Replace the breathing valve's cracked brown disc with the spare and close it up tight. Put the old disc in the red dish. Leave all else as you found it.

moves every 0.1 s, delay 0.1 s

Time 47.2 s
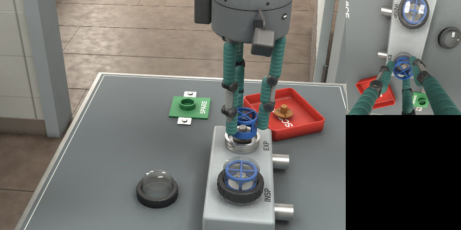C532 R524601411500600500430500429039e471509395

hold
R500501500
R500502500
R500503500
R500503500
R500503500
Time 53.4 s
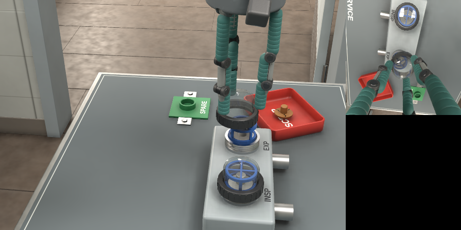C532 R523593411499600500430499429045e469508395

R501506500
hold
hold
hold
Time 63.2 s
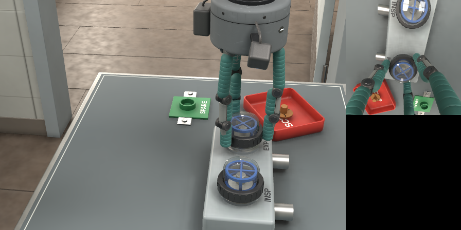C532 R524605411500600500419500441057e472510395

R500502500500552500500
R500502500500556500500
R500502500500556501500
R500502500501556500500
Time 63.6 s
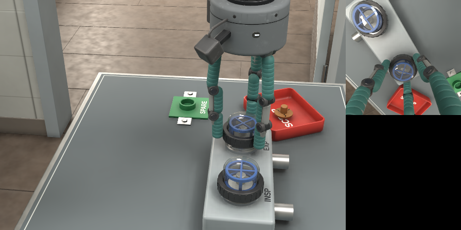C532 R524605412500600500401500514057e472509396

R500502500501556500500
R500502500501556500500
R500501500501556500500
R500501500501557500500
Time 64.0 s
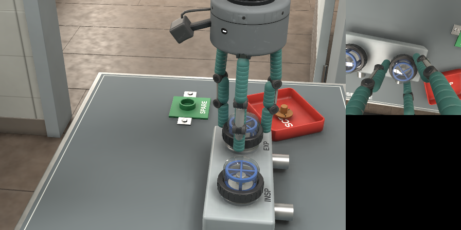C532 R524605412500600500435500576057e471508398

R500501500501557500500
R500502500501556500500
R500502500500555500500
R500502500500556500500
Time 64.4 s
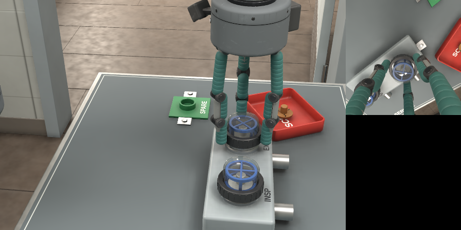C532 R524606412500600500513500599057e472508399

R500502500500556500500
R500502500500555500500
R500502500500556500500
R500502500500557500500
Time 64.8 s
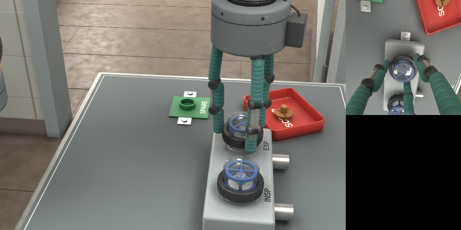C532 R524606412500600500582500558057e471507402

R500502500500555500500
R500502500500545500500
R500501500500532500510
R500501500500516500508
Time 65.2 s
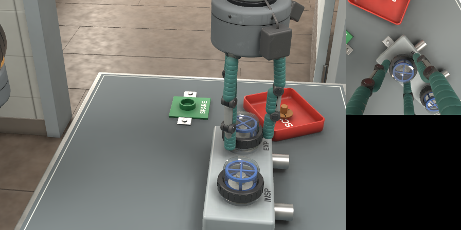C532 R524606411500600500599500484057e471507404

hold
hold
R499500500500497500500
R500500500500480500500
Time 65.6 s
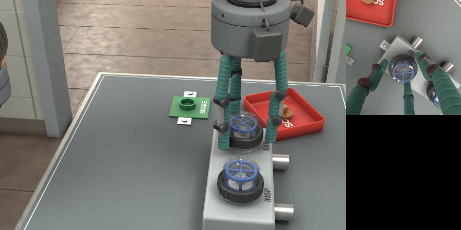C532 R524606411500600500595500470065e471507404

R500500500500461500500
R500500500500449500500
R500500500500446500500
R500500500500445500500
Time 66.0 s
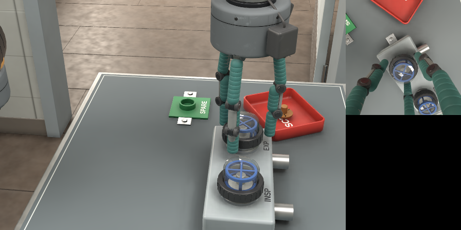C532 R524606411500600500598500519065e471507403

R500500500501444500500
R500500500501444500500
R500500500500443500500
R500500500500443500500
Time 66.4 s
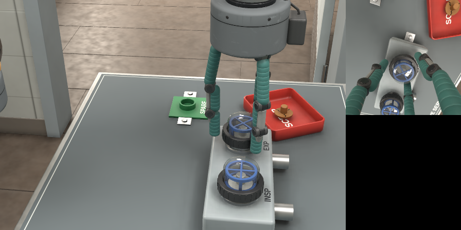C532 R524606411500600500554500584065e471507401

R500500500500445500500
R500500500500444500500
R500500500500444500500
R501500500500444500500
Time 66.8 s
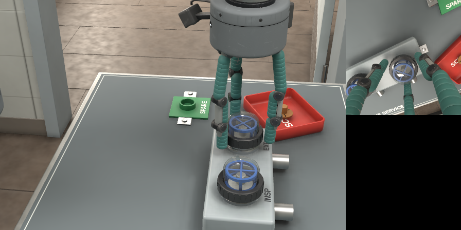C532 R524606411500600500473500596065e471508399

R501500500500444500500
R500500500500444500500
R500500500500444500500
R500500500500444500500
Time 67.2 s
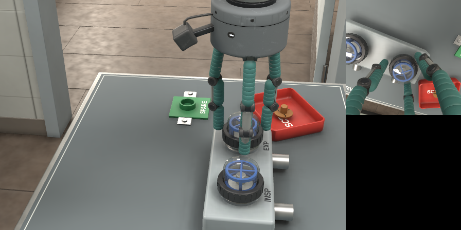C532 R524606412500600500411500545065e472509397

R500501500500445500500
R500500500500444500500
R500500500500445500500
R500500500500455500500
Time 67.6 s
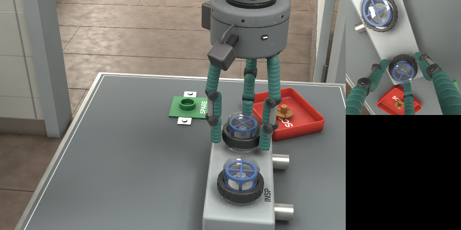C532 R524606412500600500406500465065e472509395

R500500500500467500483
R500500500500482500500
R500500500500494500500
hold
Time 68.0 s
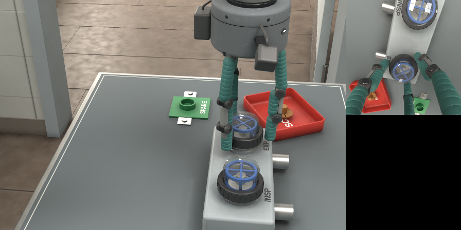C532 R524606412500600500436500423058e472510395

hold
hold
hold
R500500500500516500500
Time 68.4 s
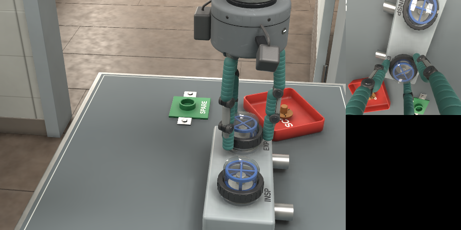C532 R524606412500600500436500423057e472510395

R500500500500534500500
R500500500500546500500
R500500500500552500500
R500500500500555500500
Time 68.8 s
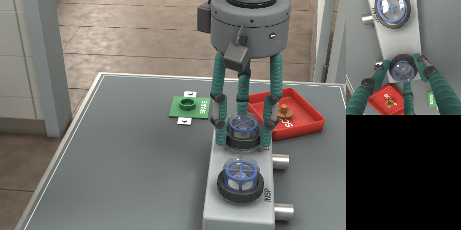C532 R524606412500600500406500465057e472510395

R500500500500556500500
R500500500500556500500
R500500500500556500500
R500500500500556500500
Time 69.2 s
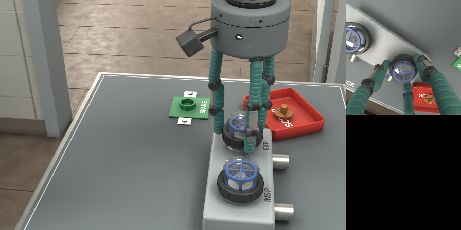C532 R524606412500600500411500545057e472509397

R499500500500556500500
R499500500500556500500
R499500500500557500500
R500500500501556500500
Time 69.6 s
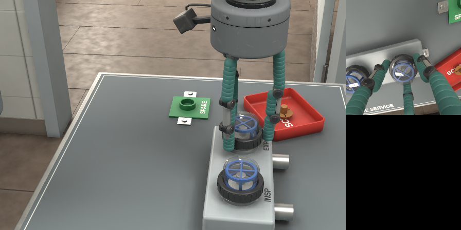C532 R524606411500600500474500596057e472508399

R500500500501556500500
R500500500500556500500
R500500500500556500500
R500500500501556500500
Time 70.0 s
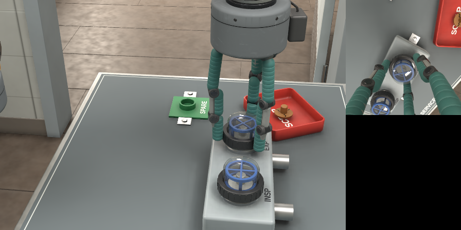C532 R524606411500600500562500578057e472507401

R500500500501556500500
R500500500500556500500
R500500500500553500500
R500500500500544500500
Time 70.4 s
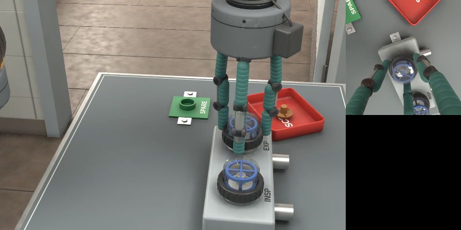C532 R524607411500600500598500517057e471507403

R500500500500531500510
R500500500500517500508
R500500500500506500500
hold
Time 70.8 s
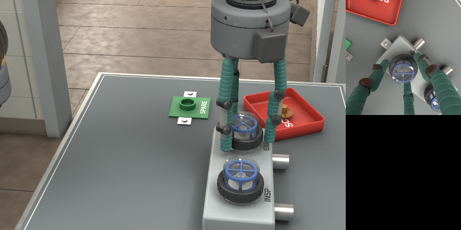C532 R524607411500600500598500478065e471507405

R500500500500496500500
R500500500500480500500
R500500500500461500500
R500500500500450500500
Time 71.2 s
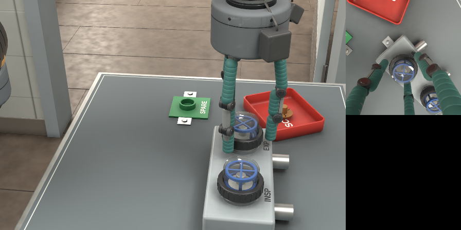C532 R524607411500600500600500498065e471507404

R500500500500446500500
R500500500501444500500
R500500500501444500500
R500500500500444500500
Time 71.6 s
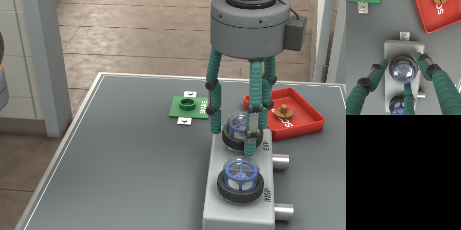C532 R524607411500600500571500571065e471507402

R500500500500444500500
R500500500500444500500
R500500500500444500500
R500500500500444500500
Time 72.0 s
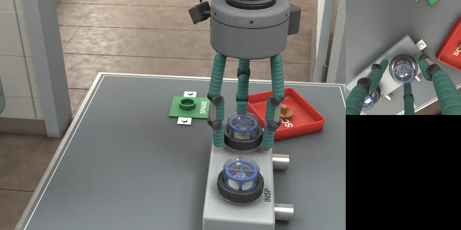C532 R524607411500600500495500600065e472508400

R500500500500444500500
R500500500500444500500
R500500500500444500500
R500500500500444500500
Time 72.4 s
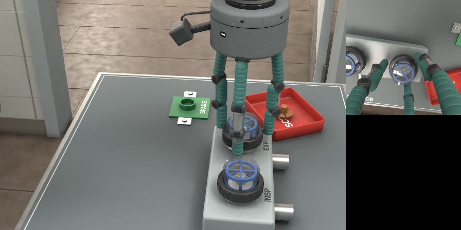C532 R524607412500600500423500564065e472508398

R500500500500444500500
R500500500500444500500
R500500500500444500500
R500500500500443500500
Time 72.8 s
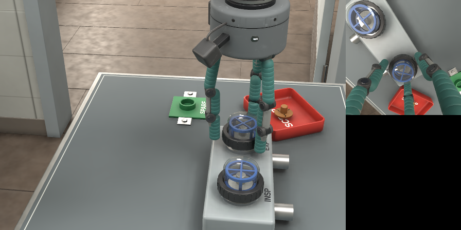C532 R524607412500600500401500486065e472509396

R500500500500445500500
R500500500499456500500
R500500500499468500483
R500500500500482500500
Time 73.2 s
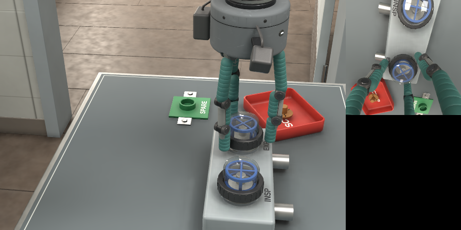C532 R524607412500600500435500424065e472510395

hold
R500500500500499500500
hold
hold
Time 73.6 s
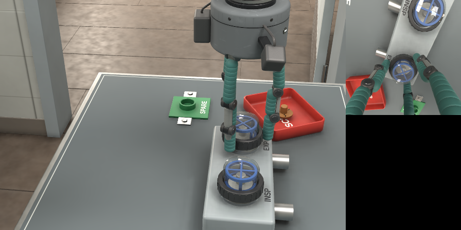C532 R524607412500600500443500418057e472510395

R500501500500518500500
R500501500500537500500
R500501500500548500500
R500501500500553500500
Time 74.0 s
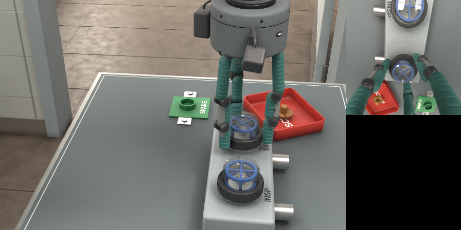C532 R524607412500600500418500442057e472510396

R500501500500555500500
R500501500500556500500
R500501500500556500500
R500501500501556500500
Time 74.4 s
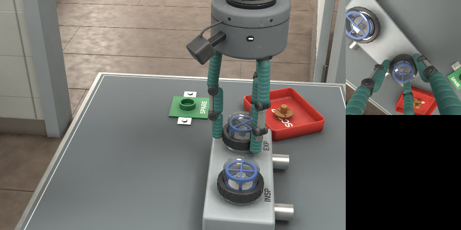C532 R524607412500600500404500530057e472509397

R500501500501557500500
R500501500500557500500
R499501500500556500500
R499501500500556500500
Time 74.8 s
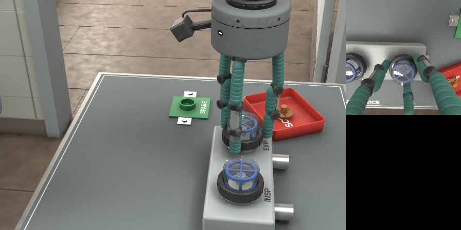C532 R524607412500600500449500586057e472508399

R499501500500556500500
R499501500500556500500
R499501500500556500500e499500501
R499501500500556500500
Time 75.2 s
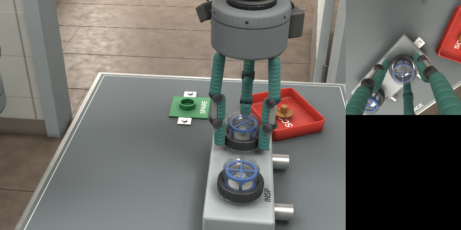C532 R524607411500600500539500592057e472508400

R500501500500556500500
R500501500500555500500
R500501500500551500500
R500501500500545500500
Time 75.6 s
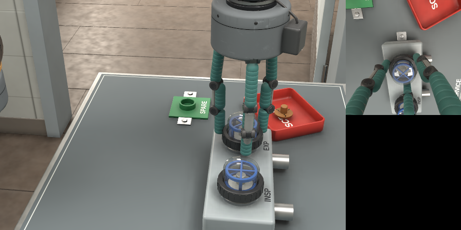C532 R524607411500600500593500536057e472508402

R500501500500535500500
R500501500500527500500
R500501500500522500500
R500501500500518500500
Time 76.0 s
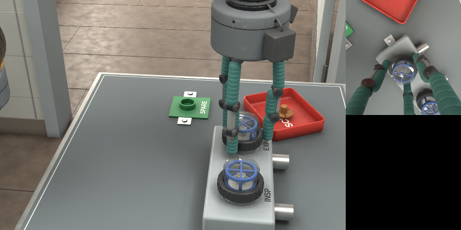C532 R524607411500600500600500498057e472508403

R500500500500515500500
R500500500500514500500
R500500500500510500500
hold
